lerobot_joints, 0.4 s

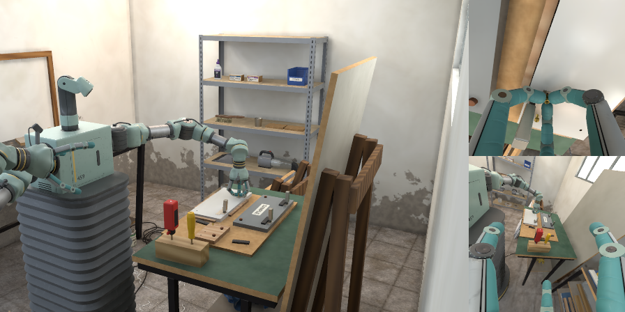R joints 49 63 7 105 -81 110 -140, 374 -300 462, 19 94 -29, 95 -25 -17, 142, tips 0 -82 147, 71 41 147, -71 41 147. L joints 89 74 -109 66 -107 85 -160, 429 632 42, 0 0 -100, -59 -81 0, 6, tips 0 12 132, 10 -5 132, -10 -5 132. Torso joints 403. Base. Camera 1343 -1160 859, -44 85 -29, 88 47 1
{"right_j1.pos": 49.2, "right_j2.pos": 62.9, "right_j3.pos": 7.1, "right_j4.pos": 104.9, "right_j5.pos": -80.5, "right_j6.pos": 109.7, "right_j7.pos": -139.9, "right_grip.pos": 100, "right_thumb_x.pos": 0.0, "right_thumb_y.pos": -81.8, "right_thumb_z.pos": 146.7, "right_index_x.pos": 70.7, "right_index_y.pos": 40.8, "right_index_z.pos": 146.7, "right_middle_x.pos": -70.7, "right_middle_y.pos": 40.8, "right_middle_z.pos": 146.7, "left_j1.pos": 88.6, "left_j2.pos": 73.9, "left_j3.pos": -108.7, "left_j4.pos": 66.0, "left_j5.pos": -106.6, "left_j6.pos": 84.5, "left_j7.pos": -159.6, "left_grip.pos": 5, "left_thumb_x.pos": 0.0, "left_thumb_y.pos": 11.5, "left_thumb_z.pos": 132.0, "left_index_x.pos": 10.3, "left_index_y.pos": -4.8, "left_index_z.pos": 131.8, "left_middle_x.pos": -9.7, "left_middle_y.pos": -5.0, "left_middle_z.pos": 132.1, "t1.pos": 402.5, "forward.pos": 0.0, "left.pos": 0.0, "turn_left.pos": 0.0}

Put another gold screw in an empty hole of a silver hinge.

{"right_j1.pos": 49.2, "right_j2.pos": 62.9, "right_j3.pos": 7.1, "right_j4.pos": 104.9, "right_j5.pos": -80.5, "right_j6.pos": 109.7, "right_j7.pos": -139.9, "right_grip.pos": 100, "right_thumb_x.pos": 0.0, "right_thumb_y.pos": -81.8, "right_thumb_z.pos": 146.7, "right_index_x.pos": 70.7, "right_index_y.pos": 40.8, "right_index_z.pos": 146.8, "right_middle_x.pos": -70.7, "right_middle_y.pos": 40.8, "right_middle_z.pos": 146.8, "left_j1.pos": 88.9, "left_j2.pos": 74.0, "left_j3.pos": -108.7, "left_j4.pos": 66.1, "left_j5.pos": -106.8, "left_j6.pos": 84.9, "left_j7.pos": -159.7, "left_grip.pos": 3, "left_thumb_x.pos": 0.0, "left_thumb_y.pos": 10.7, "left_thumb_z.pos": 131.6, "left_index_x.pos": 9.3, "left_index_y.pos": -5.8, "left_index_z.pos": 131.8, "left_middle_x.pos": -8.4, "left_middle_y.pos": -5.2, "left_middle_z.pos": 131.5, "t1.pos": 402.5, "forward.pos": 0.1, "left.pos": -0.2, "turn_left.pos": 0.0}
